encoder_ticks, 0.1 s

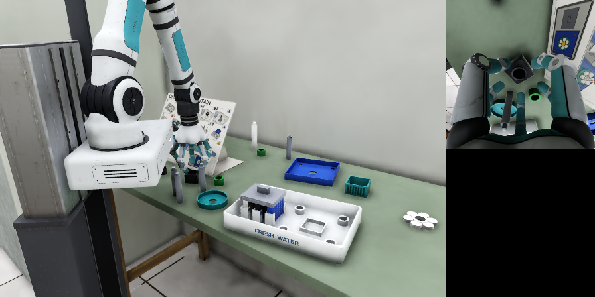R joints -62 18 142 1 20 74, 211 287 61, 0 0 -100, 98 -21 0, 67, tips 0 -41 147, 40 -13 147, 24 33 146, -24 34 146, -39 -13 147. Torso joints 689. Base. Camera 310 -798 506, 1 94 -34, 100 -2 -4
1343,2252,3663,2055,2276,2887,67,0,-41,147,40,-13,147,24,33,146,-24,34,146,-39,-13,147,689,0,0,2048

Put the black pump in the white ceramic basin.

1344,2291,3657,2055,2243,2885,67,0,-42,147,40,-13,147,25,33,146,-24,34,146,-39,-13,147,689,0,0,2048
